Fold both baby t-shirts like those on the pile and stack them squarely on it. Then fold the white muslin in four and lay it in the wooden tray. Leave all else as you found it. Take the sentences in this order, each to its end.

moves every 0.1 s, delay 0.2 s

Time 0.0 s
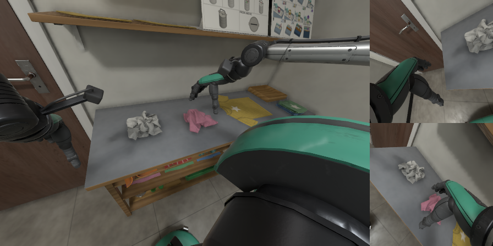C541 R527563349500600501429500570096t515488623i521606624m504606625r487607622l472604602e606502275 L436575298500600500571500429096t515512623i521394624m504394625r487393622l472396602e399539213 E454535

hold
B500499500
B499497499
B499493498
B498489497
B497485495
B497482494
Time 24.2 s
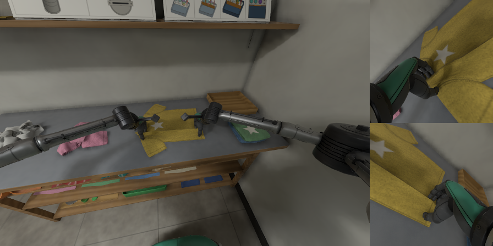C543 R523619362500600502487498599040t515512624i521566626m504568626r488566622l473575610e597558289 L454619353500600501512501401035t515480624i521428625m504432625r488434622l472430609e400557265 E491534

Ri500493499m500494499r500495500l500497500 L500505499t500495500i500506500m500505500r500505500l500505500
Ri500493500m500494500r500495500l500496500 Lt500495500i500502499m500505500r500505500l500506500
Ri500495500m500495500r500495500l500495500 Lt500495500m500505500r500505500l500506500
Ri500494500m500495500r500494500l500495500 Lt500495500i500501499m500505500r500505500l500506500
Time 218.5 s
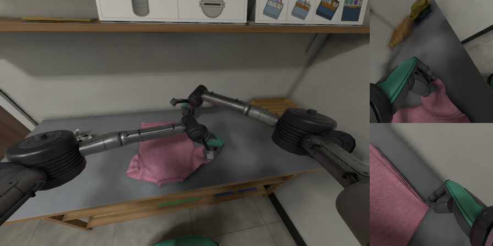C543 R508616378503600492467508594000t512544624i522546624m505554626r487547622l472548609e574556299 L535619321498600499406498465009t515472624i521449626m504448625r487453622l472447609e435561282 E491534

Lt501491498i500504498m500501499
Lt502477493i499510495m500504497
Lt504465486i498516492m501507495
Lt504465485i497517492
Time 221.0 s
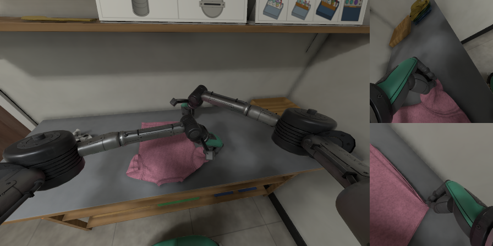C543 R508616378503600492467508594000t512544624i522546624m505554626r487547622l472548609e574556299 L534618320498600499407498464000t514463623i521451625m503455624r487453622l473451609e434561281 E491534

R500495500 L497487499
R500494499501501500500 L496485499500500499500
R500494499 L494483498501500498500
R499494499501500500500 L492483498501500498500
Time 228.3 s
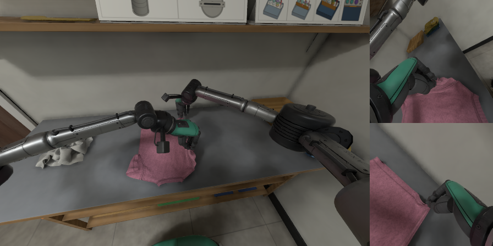C543 R500608377501600497467503594000t512544624i522546624m505554626r487547622l472548609e572553300 L511597316516599505407517469000t514463623i521451625m503455624r487453622l473451609e405556269 E491534

R491499498 L479501496501502497500
R491500498501500500500 L477503496501502496500
R491501499502500500500 L477504496501502496500
R491503499 L478509496501502496500
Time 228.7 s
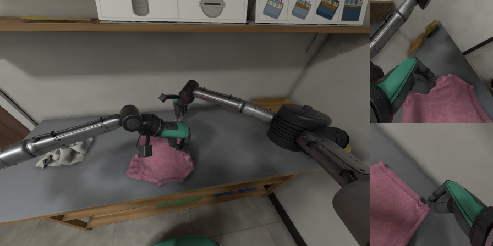C543 R496608376500600498467502594000t512544624i522546624m505554626r487547622l472548609e570554300 L502598315521597507407522471000t514463623i521451625m503455624r487453622l473451609e397558262 E491534

R491504499501500501500 L479513496501502496500
R492505499 L480514496501502497500
R493505499 L482514497501502497500
R493505499 L484514497500502497500
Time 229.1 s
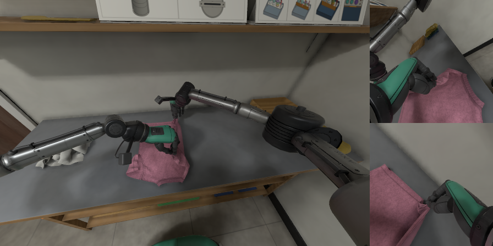C543 R492610376500600500467500594000t512544624i522546624m505554626r487547622l472548609e568555300 L493603313527596508408528474000t514463623i521451625m503455624r487453622l473451609e392560253 E491534

R494505500 L486513497500501498500
R495505500 L488512498500501498500
R496505500 L489512498501501498500
R497504499 L492510498
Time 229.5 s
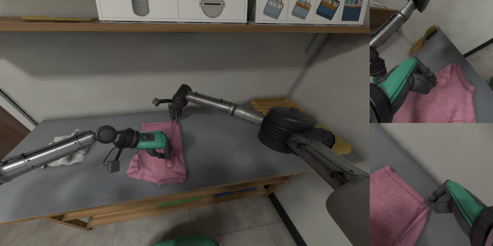C543 R490612376500600500467500594000t512544624i522546624m505554626r487547622l472548609e565556300 L487608312531595508408532476000t514463623i521451625m503455624r487453622l473451609e389563248 E491534

R498503499 L494508499500500499500e498500496
R499502500 L496506499
R499501500 L498505500500500499500
hold
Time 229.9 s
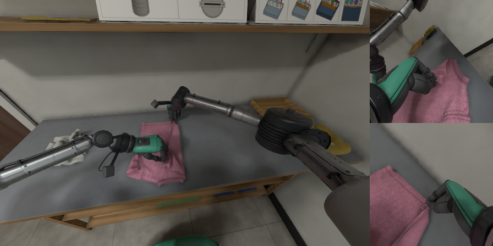C543 R489614376500600500467500594000t512544624i522546624m505554626r487547622l472548609e564557300 L484612312533594508409534477000t514463623i521451625m503455624r487453622l473451609e388563245 E491534

R500500500 L500500499
hold
hold
hold
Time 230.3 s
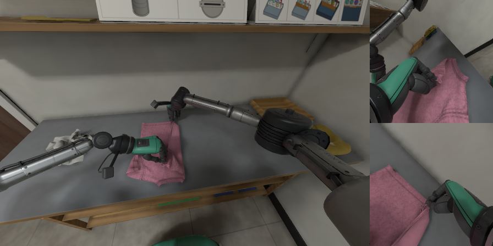C543 R488614376500600500467500594000t512544624i522546624m505554626r487547622l472548609e564557300 L484613312533594508409534477000t514463623i521451625m503455624r487453622l473451609e388564245 E491534

hold
R501498500 L502497501
R503496501 L505493501500500501500
R504493502 L508490501500500502500
R506492503501500500500e505493502 L510488502500499502500
R508490504 L514485503500499502500
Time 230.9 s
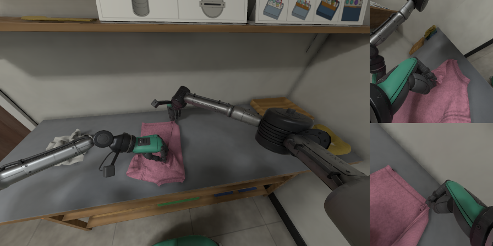C543 R489613376500600500467500594000t512544624i522546624m505554626r487547622l472548609e564556300 L486610312532594508408533477000t514463623i521451625m503455624r487453622l473451609e389563247 E491534

R509490504 L517483503499499503500
R510490505 L519483503499499503500
R511491506 L521484503499498503500
R512492506 L522485503499498503500e512490520
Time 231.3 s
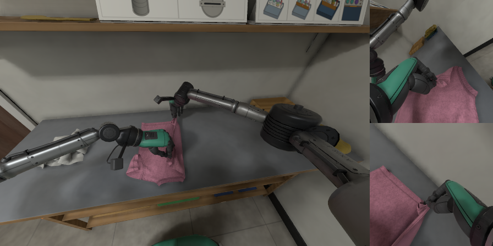C543 R493609378499600501467499594000t512544624i522546624m505554626r487547622l472548609e567554301 L492604314528596508408529475000t514463623i521451625m503455624r487453622l473451609e391561253 E491534

R512493505 L523486503499498504500
R512495505 L523489503499498504500
R512498504 L522493503499498504500
R512500504 L520495503499498504500
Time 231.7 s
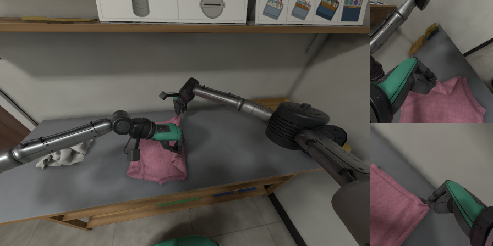C543 R498606381500600500467499594000t512544624i522546624m505554626r487547622l472548609e570553301 L502599315522597507407523472000t514463623i521451625m503455624r487453622l473451609e397557262 E491534

R511501504 L519496502499498503500
R509501503 L517497502499498503500
R507501502 L513498501500498503500
R505502501 L509499501500499502500
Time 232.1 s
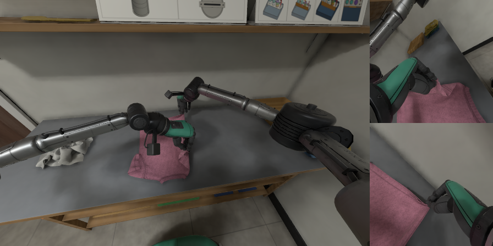C543 R503606382500600500467500594000t512544624i522546624m505554626r487547622l472548609e573553300 L510597316517598505407518469000t514463623i521451625m503455624r487453622l473451609e404556268 E491534

R504502501 L506499500
L503500500
hold
hold
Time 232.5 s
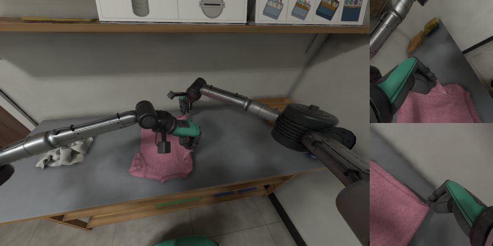C543 R505607383500600500467500594000t512544624i522546624m505554626r487547622l472548609e574553300 L513597316515599505407516468000t514463623i521451625m503455624r487453622l473451609e407556271 E491534

hold
hold
hold
R500499499
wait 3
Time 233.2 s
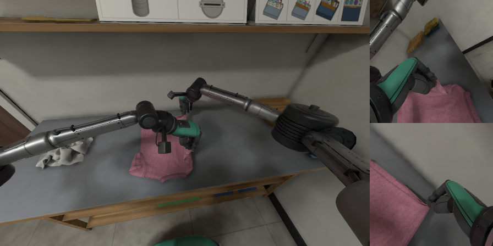C543 R504607382500600500467499594000t512544624i522546624m505554626r487547622l472548609e574553300 L513597316515599505407516468000t514463623i521451625m503455624r487453622l473451609e407556271 E491534

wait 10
R498499500 L499499500
R496499500 L497499500
R493499501 L493500500500500499500
R491500501 L491501500501501497500
R488500501 L489502501501502497500
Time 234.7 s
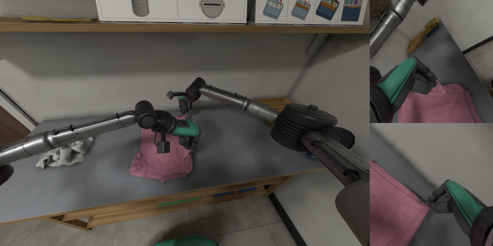C543 R503607383500600500467500594000t512544624i522546624m505554626r487547622l472548609e572553300 L511597316515599505407516468000t514463623i521451625m503455624r487453622l473451609e405556270 E491534

R487500501500500499500 L487503500501502497500
R486500501 L485505500501501496500
R486502501 L485506500501502496500
R485503500 L484509500501502496500
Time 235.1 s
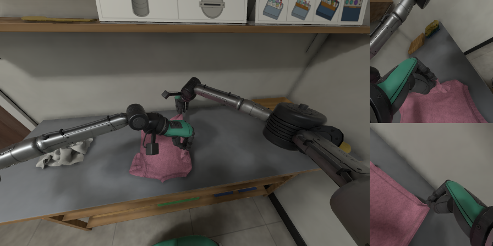C543 R497607383500600500467500594000t512544624i522546624m505554626r487547622l472548609e567553301 L506598317521598507407522471000t514463623i521451625m503455624r487453622l473451609e401558265 E491534

R486504500 L483511501501502496500
R487504500 L484513500500502497500
R488505500 L486513499501502497500e492504490
R490506499e490499501 L488513499501501497500
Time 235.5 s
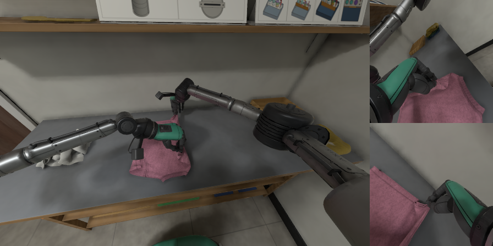C543 R491609383501600500467500594000t512544624i522546624m505554626r487547622l472548609e561554301 L500603317526596507407527474000t514463623i521451625m503455624r487453622l473451609e397561259 E491534

R491506499 L489512500500501498500
R492504499 L491511500500501498500
R492507498 L492512499501501498500
R494507500 L493511499
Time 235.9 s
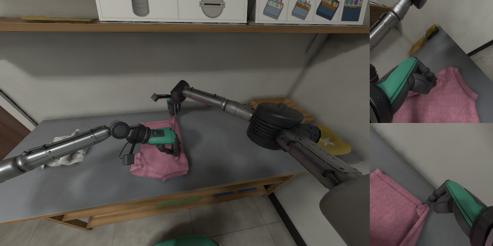C543 R487611383501600500467500594000t512544624i522546624m505554626r487547622l472548609e557554301 L495608317530595507408531476000t514463623i521451625m503455624r487453622l473451609e394563255 E491534

R495506500 L495509500500500499500
R498504499 L497506500500500499500
R499502499 L499504499
R499501500 L500502499
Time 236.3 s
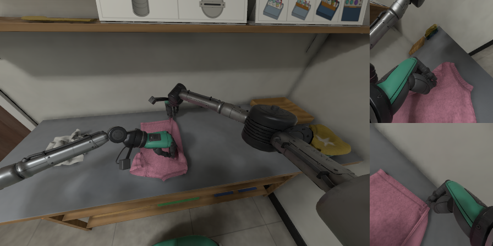C543 R485614383501600500467500594000t512545624i522546624m505554627r487547622l472548609e554555301 L493612317532594508409533476000t514463623i521451625m503455624r487453622l473451609e394565253 E491534

hold
L500500500
hold
hold
R499500499501500498500 L499500499500500499500
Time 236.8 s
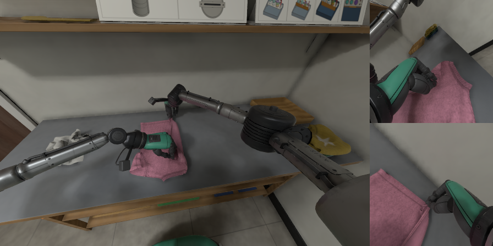C543 R485615383501600500467500594000t512544624i522546624m505554627r487547622l472548609e554555301 L493613317532594508409533477000t514463623i521451625m503455624r487453622l473451609e394566253 E491534

R497500498502500494500
R495500498503500490500 L497501499500500499500
R494501498504500488500 L496501499501501499500
R494502497505500487500 L496501499501500498500
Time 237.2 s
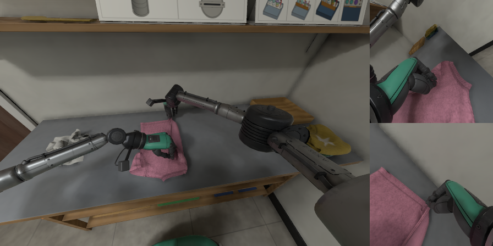C543 R484615382509600503467500594000t512545624i522546624m505554627r487547622l472548609e550554301 L492613317533594508409534477000t514463623i521451625m503455624r487453622l473451609e393566252 E491534

R494502497505500486500 L496501499
R494501497505500486500 L497501499500500499500
R494501498505500487500 L497502499500501499500
R495501498504500489500 L497502499
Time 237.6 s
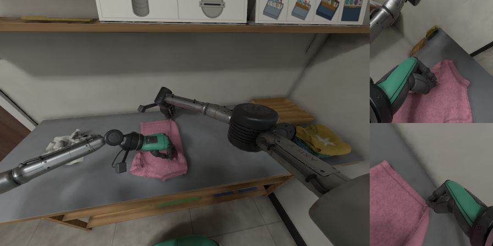C543 R482615381528595509467500594000t512545624i522546624m505554627r487547622l472548609e541553299 L490614316535593509410536477000t514463623i521451625m503455624r487453622l473451609e392567250 E491534

R497501498503500492500 L498501499500500499500
hold
R500500500 L500499500
hold
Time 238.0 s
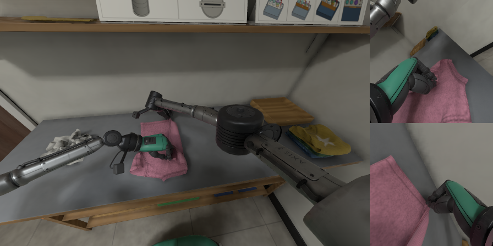C543 R481616381539591513467500595000t512545624i522546624m505554627r487547622l472548609e534553297 L490614316537593509410538477000t514463623i521451625m503455624r487453622l473451609e392567249 E491534

hold
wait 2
R500500500500500499500t507530484i497486493m500488494r500501500l500502500 Lt505470486i498518491m502505497r500498500l499498501
Rt504511494i499499498m499498497r500508500l499509501 L500500500t503486494i499501499m501495499r499490501l499493501
Rt503488500i500514501m499510499r499518500l498518501 Lt501505500i500488500m501480503r499485500l498483501
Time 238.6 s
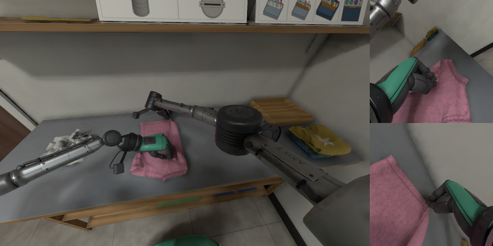C543 R481616381540591513467500595000t512544624i522546624m505554627r487547622l472549609e534553297 L490614316536593509410538477000t514463623i521451625m503455624r487453622l473451609e392567249 E491534

R499500499t503480501i500518501m500514499r500515500l500516500 Lt501512501i500483501m500479501r500484500l500482500
Rt504478502i499518501m501513499r501509499 L499500499t500516502i500482500m500481500r501490499l500488500
R498500499t502486501i499514500m500507500r501507500l501507499 L498500499t500511501i500489499m500492499r501492499l501494499
R498499500t500496500i499506500m500501500 L497500500t500504500i500497499l501497499
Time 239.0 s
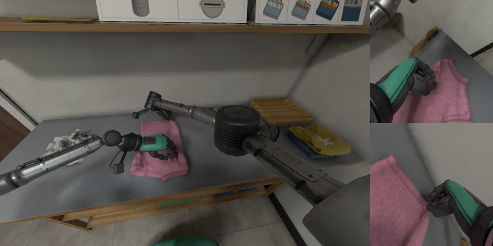C543 R481616381540591513467501595021t515529624i522562625m504567625r487563622l472566610e533553297 L489614316536593509410538477021t515471624i521435626m504434625r487436622l472433610e392567249 E491534

R497499500t500501500 L496500500
R497499500 L495499499t500499500
R495499499 L494499498m500501500l500499500
R492499499 L491499498
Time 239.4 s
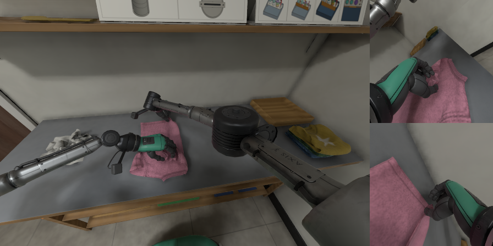C543 R480616381540591513467501595028t515525624i521568625m504568625r488568622l472570609e531553296 L488614316536593509410538478028t515475624i521432625m504431625r488432621l473430609e391567248 E491534

R491498498 L489498498
R491497499 L488497498
R492496499 L488497498
R494494499500500501500 L489495498500499501500
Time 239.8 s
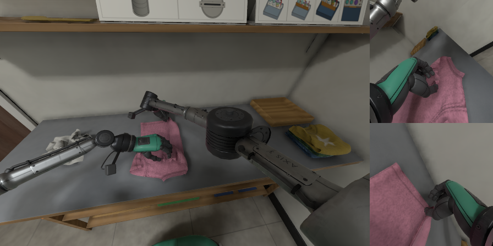C543 R476615380540591513467501595028t516526624i521568625m504568625r488568622l472570609e526553294 L483613315537593509410538477027t515474624i521432625m504432625r488432621l472430609e389566245 E491534

R496491499500500502500 L490493498500497501500
R496487499499500504500 L490489499500496502500
R497485499498500505500 L490487500499495503500
R498486499498500505500 L491487500499494503500
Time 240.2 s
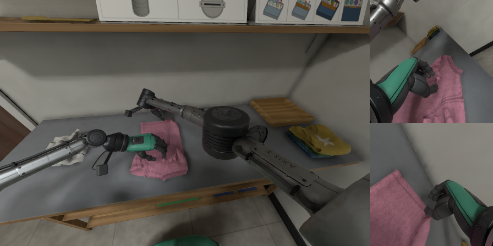C543 R474611380536592512467500595028t516526624i521568625m504568625r488568622l472570609e527552295 L478610315534594511410535473027t515474624i521432625m504432625r488432621l472430609e386564242 E491534

R499488499498500504500 L494489500499495503500
R499489499499500504500 L495490500499496502500
R499492499499500503500 L496493500499497501500
R501496499 L498496500
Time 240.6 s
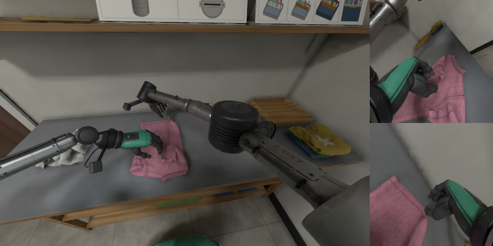C543 R473606380531595511467500594028t516526624i521568625m504568625r488568622l472570609e531550297 L475606315530595511411532467027t515474624i521432625m504432625r488432621l472430609e384559240 E491534

hold
hold
hold
R502498500500499501500t499496500i500504500m500504500r500504500l501504500e507496503 L497498499500499501500t500504500i500496500m500496500r500496500l500496500
R505496500500498502500 L493497499500497502500e496491497
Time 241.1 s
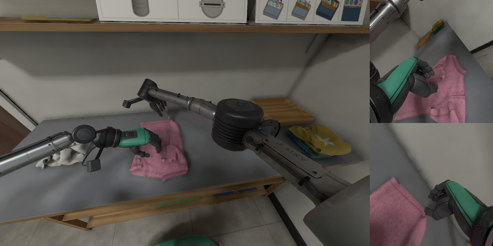C543 R473605379530595510467500595028t516526624i521568625m504568625r488568622l472570609e532549297 L474605315530595511412532466027t515474624i521432625m504432625r488432621l472430609e384559240 E491534

R509495499499498503500 L488495498499495502500
R512493497498497504500 L485493498499493503500
R515491496498496505500 L481491499498491503500
R517490495498495505500 L478490500498490504500
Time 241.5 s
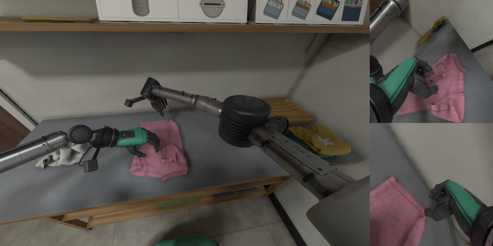C543 R475604379526596510465500594035t515522624i521572625m504572625r488572622l473574609e541548300 L470603314526596512413529461034t515478624i521428625m504429625r487428621l472426609e381555237 E491534

R518491493497495505500 L477490501498490504500
R518491492497495505500 L478491501498489504500
R518492491497494505500 L478492503498489503500
R518492491497494505500 L479493504498489503500
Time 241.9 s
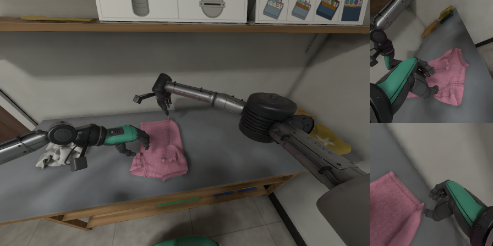C543 R482600377518598508458500591035t515522624i521572625m504572625r488572622l473574609e556548302 L461599315519597513418523447035t515478624i521428625m504428625r487428621l472426609e379550231 E491534

R517494490498494504500 L480494505497489503500
R516494489498493504500 L481495505497489503500
R516496489497493503500 L482496506498489503500
R516497488497493503500 L483497507498489503500
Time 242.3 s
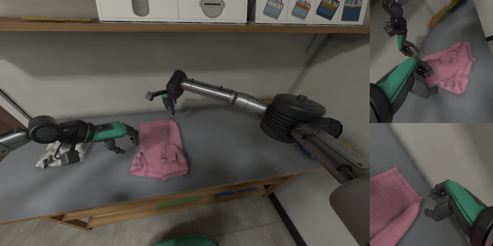C543 R489597372511599507450499586035t515522624i521572625m504572625r488572622l473574609e569549301 L452597317513598512428517433035t515478624i521428625m504428625r487428621l472426609e377547228 E491534

R516497487498493503500e525498494 L484499508498489503500
R516498486498493503500 L484500510497489502500
R516498484498492502500 L485499512497489502500
R515499482498491502500 L485499515498489502500
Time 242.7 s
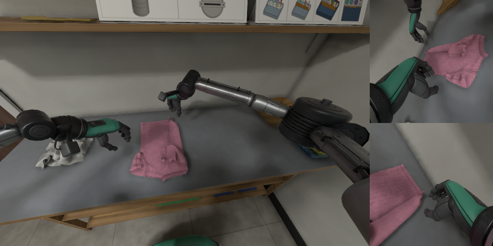C543 R496596367506600505441499581035t515522624i521572625m504572625r488572622l473574609e581549299 L444596320507599510439512422035t515478624i521428625m504428625r487428621l472426609e377546227 E491534

R515498481498491502500 L485500517498489502500
R516498480497491502500 L486500518498489502500
R516499478497491501500 L487499520498489501500
R515499477498491501500 L487499522498489501500
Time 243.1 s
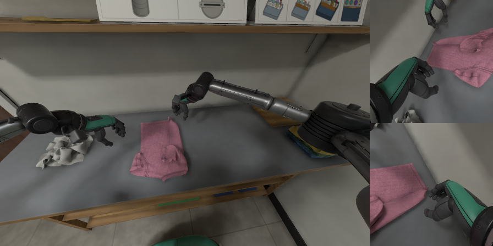C543 R502595359502600503431499572035t515522624i521572625m504572625r488572622l473574609e591549294 L437596327504600507453508412035t515478624i521428625m504428625r487428621l472426609e378547231 E491534

R512499479499491501500 L489500520498490501500
R510499483499492501500 L491500517499491501500
R508500487499495500500 L494499513499494501500e503498510
R506500490499497500500 L496499509499496501500
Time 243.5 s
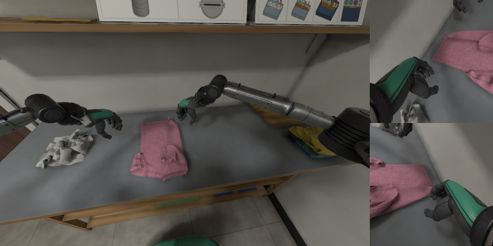C543 R509595349500600501421499561035t515522624i521572625m504572625r488572622l473574609e599550289 L432596336501600504468504405035t515478624i521428625m504428625r487428621l472426609e380549238 E491534

R503500494499498500500 L498500505
L499500501501499500500
hold
L500500499500500500500
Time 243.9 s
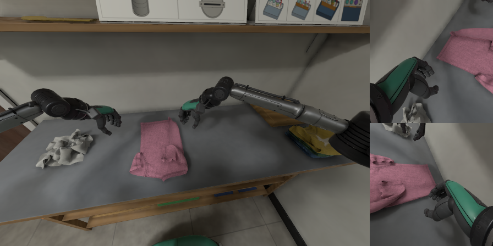C543 R510595346500600500419500559035t515522624i521572625m504572625r488572622l473574609e601550288 L430596339501600503472503404035t515478624i521428625m504428625r487428621l472426609e381548240 E491534

L501500500
R498500497500498500500 L502500503
R495500493500496500500 L503500507500499500500
R492500488500494500500e500497501 L504500511500497500500
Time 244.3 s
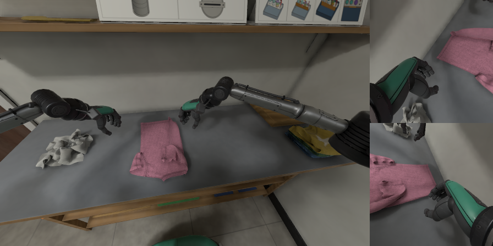C543 R510595346500600500419500559035t515522624i521572625m504572625r488572622l473574609e601550288 L431596339501600503472503404035t515478624i521428625m504428625r487428621l472426609e381548240 E491534

R489499484500492500500 L505500515499496500500
R486500480500490500500 L507501518499496500500
R483500477500488500500 L509502521500496500500
R482501476500488500500 L509503521500496501500
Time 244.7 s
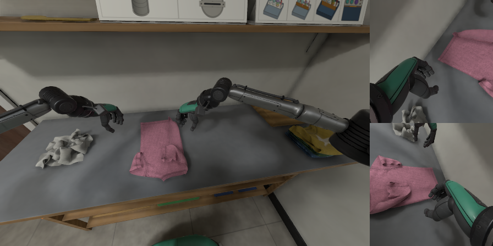C543 R506595341500600500413500550035t515522624i521572625m504572625r488572622l473574609e601549288 L433596344501600502476502403035t515478624i521428625m504428625r487428621l472426609e384550247 E491534

R481500477500489501500 L509503520499496501500
R480501479499490501500 L508503519499496500500
R480501480499491500500 L508504518500496500500
R479501481500492500500 L508504517500496500500
